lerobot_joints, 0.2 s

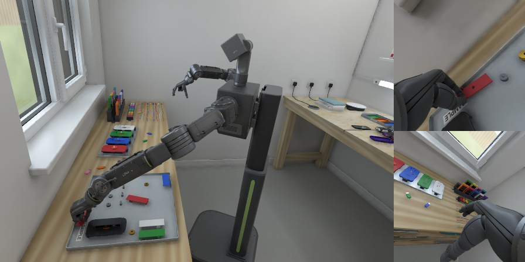R joints 102 72 -90 126 69 -75 56, 481 -265 1083, 0 -1 -100, 100 0 0, 81, tips 13 -11 103, 20 90 104, 5 89 105, -8 34 55, -18 33 50. L joints 77 80 -116 64 93 -18 19, 454 657 826, 0 0 -100, -88 -47 0, 0, tips 13 -34 104, 14 -45 105, 5 -37 61, -8 -34 54, -18 -33 49. Torso joints 737. Base. Camera -121 1140 1525, 28 -86 -42, -93 -35 8
{"right_j1.pos": 101.6, "right_j2.pos": 72.4, "right_j3.pos": -90.2, "right_j4.pos": 125.7, "right_j5.pos": 68.9, "right_j6.pos": -75.1, "right_j7.pos": 55.7, "right_grip.pos": 100, "right_thumb_x.pos": 12.7, "right_thumb_y.pos": -10.7, "right_thumb_z.pos": 103.2, "right_index_x.pos": 20.0, "right_index_y.pos": 89.6, "right_index_z.pos": 103.9, "right_middle_x.pos": 5.1, "right_middle_y.pos": 89.1, "right_middle_z.pos": 105.0, "right_ring_x.pos": -8.0, "right_ring_y.pos": 34.2, "right_ring_z.pos": 55.2, "right_little_x.pos": -18.0, "right_little_y.pos": 32.9, "right_little_z.pos": 50.2, "left_j1.pos": 76.5, "left_j2.pos": 79.8, "left_j3.pos": -115.6, "left_j4.pos": 63.7, "left_j5.pos": 93.3, "left_j6.pos": -18.2, "left_j7.pos": 18.7, "left_grip.pos": 0, "left_thumb_x.pos": 12.6, "left_thumb_y.pos": -33.8, "left_thumb_z.pos": 104.4, "left_index_x.pos": 13.8, "left_index_y.pos": -44.9, "left_index_z.pos": 105.3, "left_middle_x.pos": 4.9, "left_middle_y.pos": -36.8, "left_middle_z.pos": 60.6, "left_ring_x.pos": -8.3, "left_ring_y.pos": -33.6, "left_ring_z.pos": 53.9, "left_little_x.pos": -17.6, "left_little_y.pos": -32.8, "left_little_z.pos": 48.5, "t1.pos": 737.4, "forward.pos": 0.0, "left.pos": 0.0, "turn_left.pos": 0.0}

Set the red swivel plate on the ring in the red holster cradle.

{"right_j1.pos": 101.6, "right_j2.pos": 72.5, "right_j3.pos": -90.2, "right_j4.pos": 125.7, "right_j5.pos": 68.9, "right_j6.pos": -75.1, "right_j7.pos": 55.7, "right_grip.pos": 99, "right_thumb_x.pos": 12.7, "right_thumb_y.pos": -10.8, "right_thumb_z.pos": 103.3, "right_index_x.pos": 19.9, "right_index_y.pos": 89.5, "right_index_z.pos": 103.9, "right_middle_x.pos": 5.0, "right_middle_y.pos": 89.3, "right_middle_z.pos": 104.9, "right_ring_x.pos": -8.0, "right_ring_y.pos": 34.4, "right_ring_z.pos": 54.5, "right_little_x.pos": -17.9, "right_little_y.pos": 32.9, "right_little_z.pos": 49.6, "left_j1.pos": 81.0, "left_j2.pos": 83.6, "left_j3.pos": -113.6, "left_j4.pos": 68.2, "left_j5.pos": 87.8, "left_j6.pos": -23.6, "left_j7.pos": 20.9, "left_grip.pos": 0, "left_thumb_x.pos": 13.7, "left_thumb_y.pos": -44.2, "left_thumb_z.pos": 100.5, "left_index_x.pos": 15.7, "left_index_y.pos": -34.5, "left_index_z.pos": 101.0, "left_middle_x.pos": 4.9, "left_middle_y.pos": -36.8, "left_middle_z.pos": 57.6, "left_ring_x.pos": -8.3, "left_ring_y.pos": -33.6, "left_ring_z.pos": 51.9, "left_little_x.pos": -16.6, "left_little_y.pos": -32.8, "left_little_z.pos": 46.5, "t1.pos": 737.4, "forward.pos": 0.0, "left.pos": 0.0, "turn_left.pos": 0.0}
